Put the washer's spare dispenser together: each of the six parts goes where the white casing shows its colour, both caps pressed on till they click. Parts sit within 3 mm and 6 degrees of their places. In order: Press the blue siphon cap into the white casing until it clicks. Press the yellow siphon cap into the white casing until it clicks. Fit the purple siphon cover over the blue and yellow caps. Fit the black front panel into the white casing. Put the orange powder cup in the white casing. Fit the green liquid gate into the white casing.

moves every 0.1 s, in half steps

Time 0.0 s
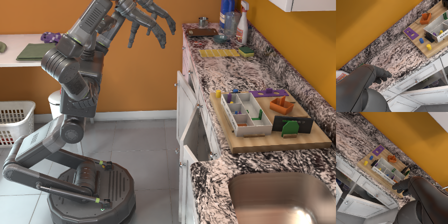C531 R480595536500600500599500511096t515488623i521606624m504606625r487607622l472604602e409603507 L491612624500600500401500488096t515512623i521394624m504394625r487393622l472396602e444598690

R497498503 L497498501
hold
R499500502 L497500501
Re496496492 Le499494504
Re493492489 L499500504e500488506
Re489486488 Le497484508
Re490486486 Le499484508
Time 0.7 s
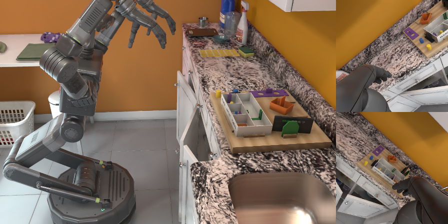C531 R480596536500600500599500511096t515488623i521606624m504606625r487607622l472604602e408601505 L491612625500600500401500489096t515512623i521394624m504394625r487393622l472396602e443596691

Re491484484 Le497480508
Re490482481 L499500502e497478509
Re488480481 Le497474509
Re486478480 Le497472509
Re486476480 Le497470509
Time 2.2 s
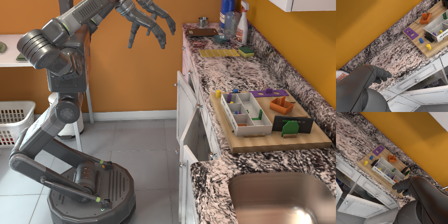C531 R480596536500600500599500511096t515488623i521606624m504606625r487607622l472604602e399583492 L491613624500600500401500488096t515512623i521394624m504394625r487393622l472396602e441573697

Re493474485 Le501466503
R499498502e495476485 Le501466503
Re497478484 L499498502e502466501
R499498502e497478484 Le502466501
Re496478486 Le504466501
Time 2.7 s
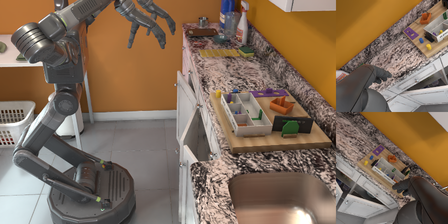C531 R480596536500600500599500511096t515488623i521606624m504606625r487607622l472604602e398577489 L491612624500600500401500488096t515512623i521394624m504394625r487393622l472396602e441565697

Re498478487 Le504468501
Re498484487 L499498504e504472499
Re500488489 Le504476499
R499496502e501490492 Le504482499
Re500492494 Le503484499
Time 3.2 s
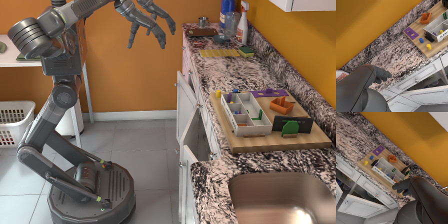C531 R480596536500600500599500511096t515488623i521606624m504606625r487607622l472604602e398572486 L491612625500600500401500488096t515512623i521394624m504394625r487393622l472396602e442559698

Re500494494 L499498502e503488499
Le503490499
hold
hold
hold
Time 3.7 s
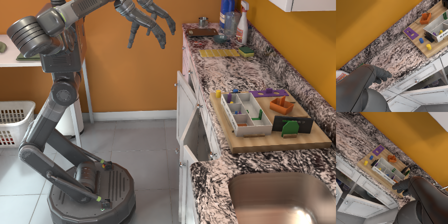C531 R480596536500600500599500511096t515488623i521606624m504606625r487607622l472604602e398571485 L491613624500600500401500488096t515512623i521394624m504394625r487393622l472396602e443557698

hold
hold
B501499499
B504495494
B510488487
B515481480
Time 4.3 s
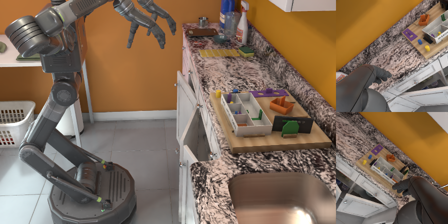C531 R480595533500600500600500509096t515488623i521606624m504606625r487607622l472604602e398571483 L492612622500600500400500490096t515512623i521394624m504394625r487393622l472396602e446557695

B520476474
B524470468
B528464462
B531459457
B535455452
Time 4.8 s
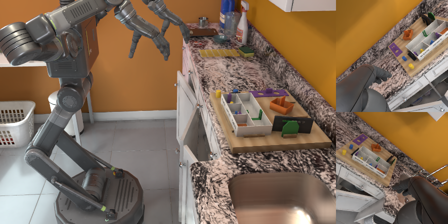C531 R484595505500600500600500497096t515488623i521606624m504606625r487607622l472604602e396571466 L508612592500600500400500503096t515512623i521394624m504394625r487393622l472396602e470557670

B537452448
B539448445
B542445442
B543443440
B543442439
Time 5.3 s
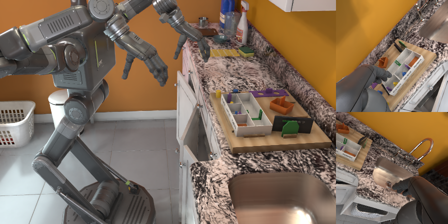C531 R482595460500600500597500477096t515488623i521606624m504606625r487607622l472604602e388571440 L523612540500600500403500523096t515512623i521394624m504394625r487393622l472396602e502557625

B544441438
B544442438
B543443439
B541445442
B540447445
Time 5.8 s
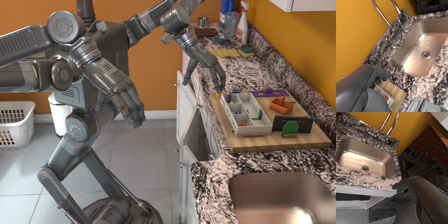C531 R470596412500600501590500455096t515488623i521606624m504606625r487607622l472604602e373571415 L527613481500600501410499544096t515512623i521394624m504394625r487393622l472396602e526557569

B538450447
B535454451
B531459457
B528464462
B524470467
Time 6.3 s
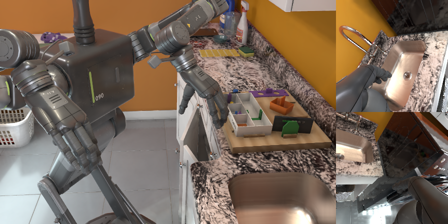C531 R452596378500600501580500441096t515488623i521606624m504606625r487607622l472604602e358571397 L521612435500600501419499559096t515512623i521394624m504394625r487393622l472396602e535557523

B520476473
B516481479
B511487486
B505493493
hold
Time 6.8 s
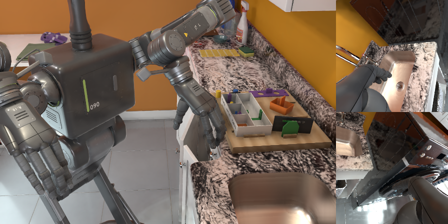C531 R444596365500600500576500435096t515488623i521606624m504606625r487607622l472604602e351571391 L517612418500600501424499565096t515512623i521394624m504394625r487393622l472396602e537557504

hold
hold
hold
hold
hold
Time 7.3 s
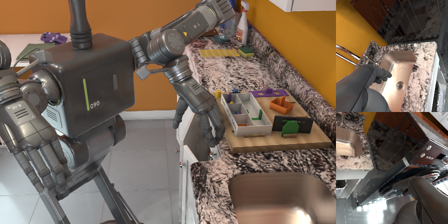C531 R444595366500600500576500435096t515488623i521606624m504606625r487607622l472604602e351571391 L516612419500600500424500565096t515512623i521394624m504394625r487393622l472396602e536557504

hold
hold
hold
hold
hold
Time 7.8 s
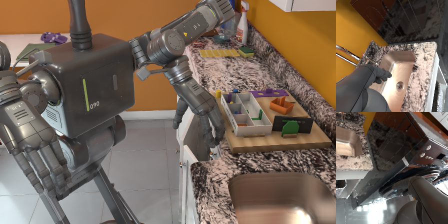C531 R444595366500600500576500435096t515488623i521606624m504606625r487607622l472604602e351571391 L516612419500600500424500565096t515512623i521394624m504394625r487393622l472396602e537557504

Lm500502500
Li498500500m500519499r500511501l500502501
Li496500500m500544485r500542494l502524507
Li495500500m502556462r502564467l506554496
Lm502542456r503552448l507562468
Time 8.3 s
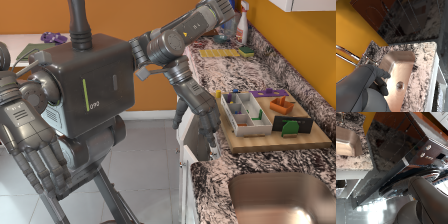C531 R444595366500600500576500435096t515488623i521606624m504606625r487607622l472604602e351571391 L516612418500600500424500565076t515512623i517395624m505447600r488449604l476436606e536557504

Li498500500m502519468r502523454l504538454
Lr501503475l502512463
Lm500501494l500499483
Li500501500m500500495r500500497
L504502512t500494501i500506501
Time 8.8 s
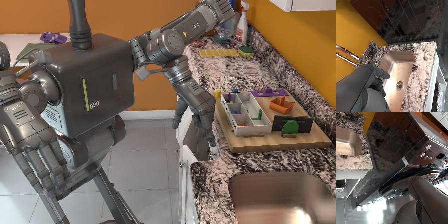C531 R444595366500600500576500435096t515488623i521606624m504606625r487607622l472604602e351571391 L516612418500600500424500565071t515512623i516396624m506457575r490460567l478461561e536557504

L511506529t500489501i500511501r500500499l501500499
L522512559t500488501i500515501
L534516584t500487500i500514500
L539522605t499487500i499513500e537516598
L543524613500502500500t499487500i499513500e533520611
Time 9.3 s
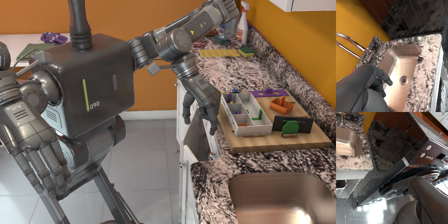C531 R444595366500600500576500435096t515488623i521606624m504606625r487607622l472604602e351571391 L522616436500600500424500565041t515493624i515417625m506457574r490460566l479461560e543560518

L541526617t500487500i500513500e528526618
L540526614t500489500i500505500e523536621
L542526615t500492500i500505500e516546627
L542526615t501494499i501510498m500500499r500500499l500500499e506554632
L544526615t500501500i500502500m500500501r500501500l500500499e495564638
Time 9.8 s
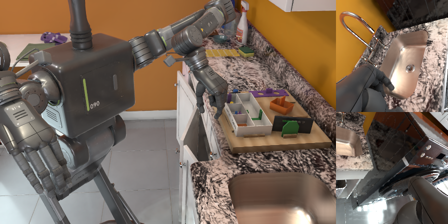C531 R444595366500600500576500435096t515488623i521606624m504606625r487607622l472604602e351571391 L532623463500600500424500565020t515479624i516431624m506457573r490460566l479461559e547569549

L544526615t500498500i500503500m500500501r500501500e482572640
L544526615502502501500t501486498i501511498m500500498r500500498l500500499e467584639
L544526615t500499500i499499500m500499500r500499500l500500501e453596638
L543526613i499496501l500500501
L543526613
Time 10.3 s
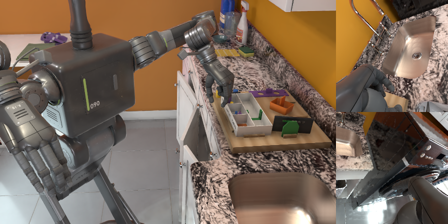C531 R444595366500600500576500435096t515488623i521606624m504606625r487607622l472604602e351571391 L542629491500600500425500566019t515477624i515430625m506456574r490460566l479461560e538590582

L543526613m500500501
L545526614i500499500
L545528614500502500500e391608574
L545528614e394602554
L543528613e397588540
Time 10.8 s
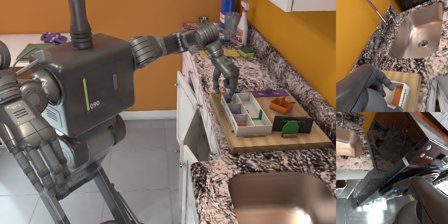C531 R444595367500600500576500435096t515488623i521606624m504606625r487607622l472604602e351571391 L552636519500600499426500567022t515479624i515428626m506456575r490460566l479461560e514616603

L543526613e405570528
L543526613e418554515
L543526611503502499500e428546511
L543528611e441536504
L543528611e450528503
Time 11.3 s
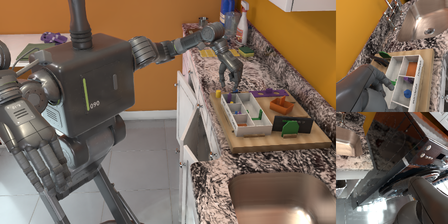C531 R444595366500600500576500435096t515488623i521606624m504606625r487607622l472604602e351571391 L562643546500600499426500567022t515479624i515428626m506456575r490460566l479461560e494630607

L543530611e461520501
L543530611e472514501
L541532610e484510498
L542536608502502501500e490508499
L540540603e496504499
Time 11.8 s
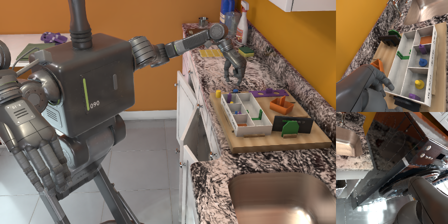C531 R444595367500600500576500435096t515488623i521606624m504606625r487607622l472604602e351571391 L572651574500600499427500568022t515479624i515428626m506456575r490460566l479461560e488634607

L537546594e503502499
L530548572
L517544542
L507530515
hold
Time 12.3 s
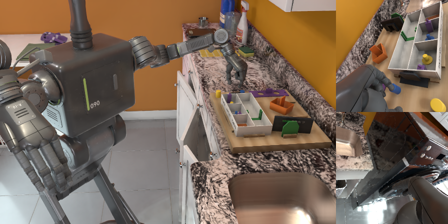C531 R444595367500600500576500435096t515488623i521606624m504606625r487607622l472604602e351571391 L576661587500600500427500568022t515479624i515428626m506456575r490460566l479461560e488635606

hold
L501498498
hold
L503496499
L506484494500494500500
L517474487500486500500
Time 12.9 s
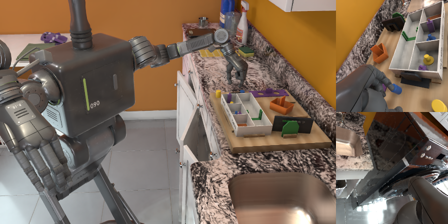C531 R444595367500600500576500435096t515488623i521606624m504606625r487607622l472604602e351571391 L577659586500600500425500566022t515479624i515428626m506456575r490460566l479461560e488634606

L536476477500478500500
L549490471500476500500e531492496
L540510476500480500500
L522522487
L506518496
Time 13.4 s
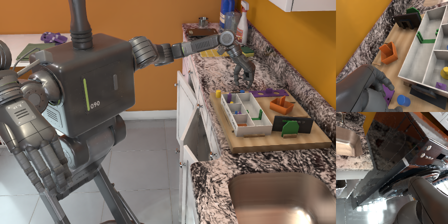C531 R444595366500600500576500435096t515488623i521606624m504606625r487607622l472604602e351571391 L585660582499600500416500555022t515479624i515428626m506456575r490460566l479461560e493633606

L501506498501498498500
hold
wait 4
L501498496
hold
hold
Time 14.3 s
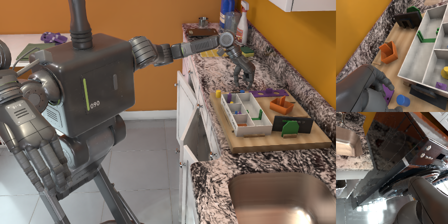C531 R444595367500600500576500435096t515488623i521606624m504606625r487607622l472604602e351571391 L585660582500600500416500554022t515479624i515428626m506456575r490460566l479461560e493633606

hold
L499506496
L499512496
L499518496
L499518496
L501518496
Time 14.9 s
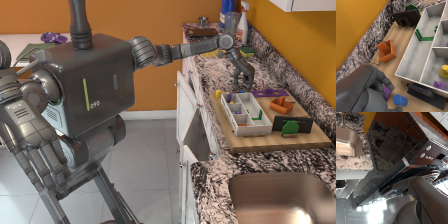C531 R444595367500600500576500435096t515488623i521606624m504606625r487607622l472604602e351571391 L585664581500600500416500554022t515479624i515428626m506456575r490460566l479461560e492634606

L501518498
L501518498
L501516498e499510496
L501510496
hold
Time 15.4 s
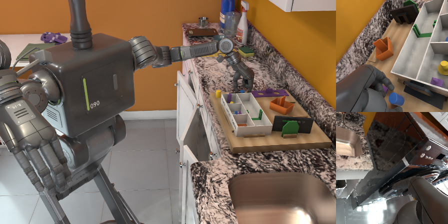C531 R444595367500600500576500435096t515488623i521606624m504606625r487607622l472604602e351571391 L585668581500600500416500554022t515479624i515428626m506456575r490460566l479461560e492635605

L501500498
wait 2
L500498500t500495500i500506500
hold
Li500506500
Lt500496500i500506500
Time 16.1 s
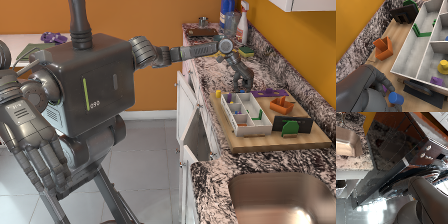C531 R444595367500600500576500435096t515488623i521606624m504606625r487607622l472604602e351571391 L585668582500600500416500554015t515474624i515433626m506456574r490460566l479461560e491636605

L501500498t500497500i500506500
Lt500497500i500506500
Lt500496500i501507500
L501496498t500499500i500503499
L501484498t500494498i501507497m500500498r500500499l500500499
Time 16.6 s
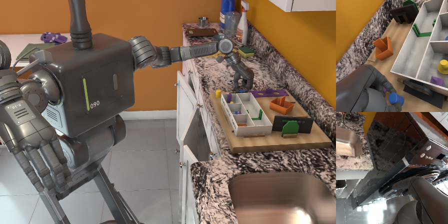C531 R444595367500600500576500435096t515488623i521606624m504606625r487607622l472604602e351571391 L585668582500600500416500554010t515472625i515439626m506456575r490460566l479461560e491636605

L501470496t501488497i502511496m500500497r500500497l501500497
L501450492499502502500t501486496i502512496
L498436487499504502500i502512496m500500497r500500497e516484503
L491424467500510500500i502513496m500500497r500500497l501500497e518484502
L484422443500514500500m500500497e519484500
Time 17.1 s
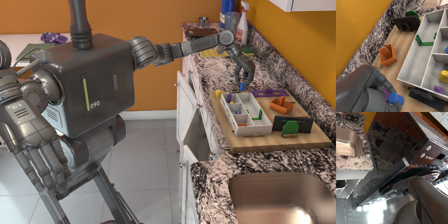C531 R444595367500600500576500435096t515488623i521606624m504606625r487607622l472604602e351571391 L584656579500600499418500557008t515471624i516440625m506456570r490460562l479461556e494632606

L474434417502520501500m500500497r500500497e519484500
L469456402500520500500m500500497r500500497l500500498e518490498
L464476392500522500500e513494498
L464490392500520500500m500500497r500499497l500500498e513492498
L465506390500522500500e516492497
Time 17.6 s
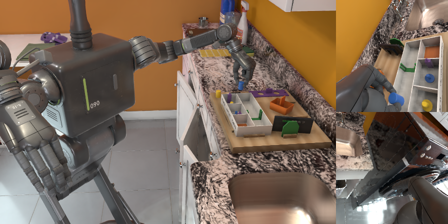C531 R444595366500600500576500435096t515488623i521606624m504606625r487607622l472604602e351571391 L577646557500600500428500570008t515471624i516440626m506456566r491460558l479461553e498629606

L465520394497520501500e516494497
L470536411497520501500t502488497m500499497r499499499l500499499e511496498
L478550431498516499500e505500498
L489550460500512500500e498504499
L496542482t501487497r500498499l500499499
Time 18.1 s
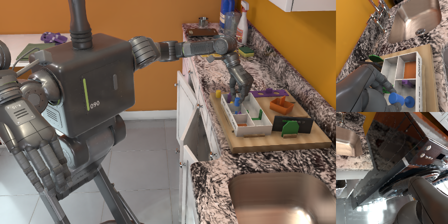C531 R444595366500600500576500435096t515488623i521606624m504606625r487607622l472604602e351571391 L570655537500600500439500579009t516471624i516440626m506455563r490458556l479460552e501628605

L499524496
hold
hold
hold
L501502496497500497500
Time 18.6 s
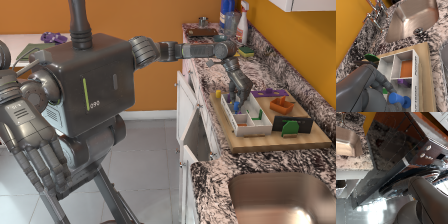C531 R444595367500600500576500435096t515488623i521606624m504606625r487607622l472604602e351571391 L570658537500600500440500580009t515471624i516440626m506455563r490457556l478459551e500629606

L501506496496500494500
L501508496
L501508498499500497500
L503508499
L503508499
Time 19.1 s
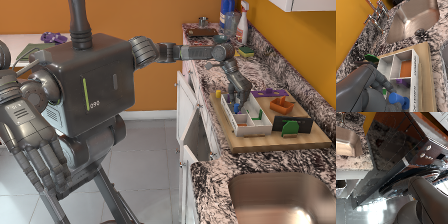C531 R444595367500600500576500435096t515488623i521606624m504606625r487607622l472604602e351571391 L570661537503600498440504580009t515471624i516440626m506455563r490457556l478459551e498630606

L503506499
L501506498
hold
hold
hold
L501506498t502484495i503516494m500500501r500500501
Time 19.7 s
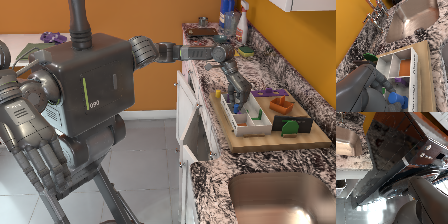C531 R444595367500600500576500435096t515488623i521606624m504606625r487607622l472604602e351571391 L570662537503600498440504580009t515471624i516440626m506455563r490457556l478459551e498630606

L501514498t503472489i505527487l500500501
L501520498t505464483i507534481
L501520498i506535481e494510498
L501518498t504464483r500500499l500499500
L503516499m500500499
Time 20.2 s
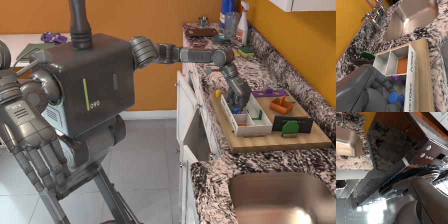C531 R444595367500600500576500435096t515488623i521606624m504606625r487607622l472604602e351571391 L570666537503600498440504580007t516469624i516441625m506455563r490457557l478459552e497631606

L501516498i507536480
L501522498
L501526498
L503530499
hold
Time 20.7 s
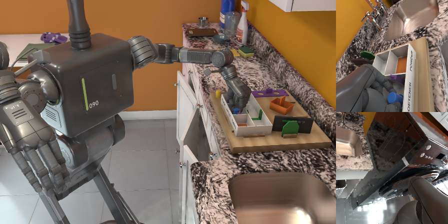C531 R443595366500600500576500435096t515488623i521606624m504606625r487607622l472604602e351571391 L570667536504600497440505580007t515470624i516441625m507455562r490457556l478458551e497631606

hold
L502528501
hold
hold
L500516500
L500506500
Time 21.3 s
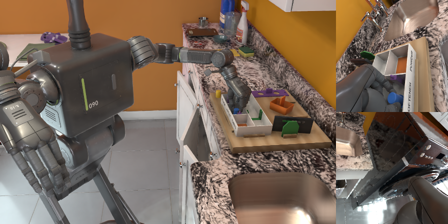C531 R443595366500600500576500435096t515488623i521606624m504606625r487607622l472604602e351571391 L570666536504600498440504580007t515470623i516441625m507455562r490457556l478458551e497631606

L502498501e496506499
L500492500
hold
hold
hold
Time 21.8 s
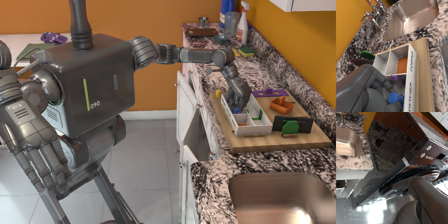C531 R444595366500600500576500435096t515488623i521606624m504606625r487607622l472604602e351571391 L570666537503600498440504580007t515470624i516441625m507455562r490457556l478458551e497632606

L501496498
hold
Lt501481494i503519492
L501502498t499500500i500501500
Lt500501500i500499500
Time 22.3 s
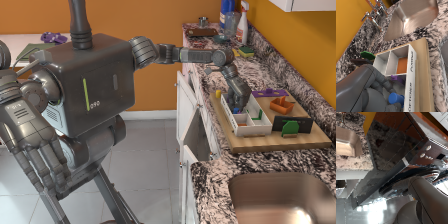C531 R444595366500600500576500435096t515488623i521606624m504606625r487607622l472604602e351571391 L570666537503600498440504580010t515472624i516440626m507455562r490457556l478458551e497631606

Lt500501500i500499500
Lt500501499i500498499
L503500499t500502500i500498500
Lt500504500i500493500m500501504r500502504l501502502
Lr500501503l500501503
Lt500500501i499496500m500501508r500502507l501502505
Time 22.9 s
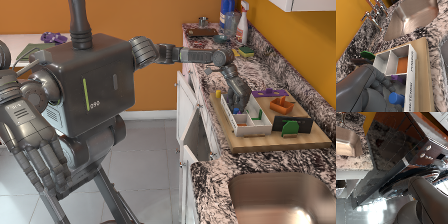C531 R444595367500600500576500435096t515488623i521606624m504606625r487607622l472604602e351571391 L570666537503600498440504580016t515476624i516433626m507456565r490458559l478459553e497631606

L501496498l500501503
L501482498m500499504r500500504l500500502
L501468498t500499500m500500502r500500502l500500502
L501458504500496500500m500500502r500500502
L498460512500492500500e496502501
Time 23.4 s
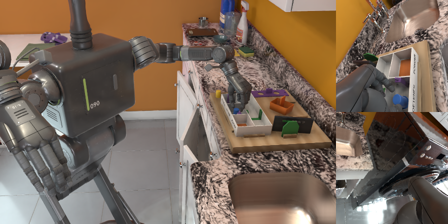C531 R444595367500600500576500435096t515488623i521606624m504606625r487607622l472604602e351571391 L570661537503600498439504579015t515474625i515432626m507456572r490459564l478460557e497630606

L495466521500480500500m500500502r500500502l501500501e483510500
L492476529499470502500l501500501e473512503
L492482535499462502500m499500502e466512505
L490488539501460503500l500501501e464512504
L490490539501458503500e464512504
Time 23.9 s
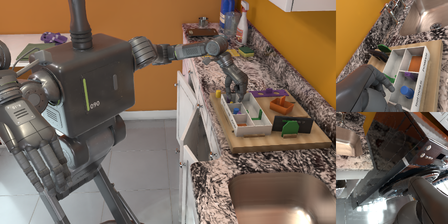C531 R444595367500600500576500435096t515488623i521606624m504606625r487607622l472604602e351571391 L568655545503600498422504562015t515474625i515432626m506456574r490459566l479460559e491633607

L490492539501458503500e467510503
L492494540500458500500e468512501
L492494540500458500500e470510500
L490498541501456503500e472508501
L490496541501456503500e477506500
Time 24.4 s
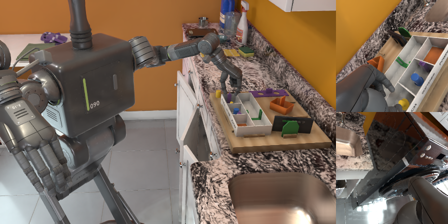C531 R444595366500600500576500435096t515488623i521606624m504606625r487607622l472604602e351571391 L565654555502600499405503531015t515474625i515432626m506456574r490459566l479461559e484635607

L490498539501458503500e478506501
L490498539500458500500e479508499
L490498539500458500500e482506498
L492498542499458502500e485504499
L492500540501458503500e490502499
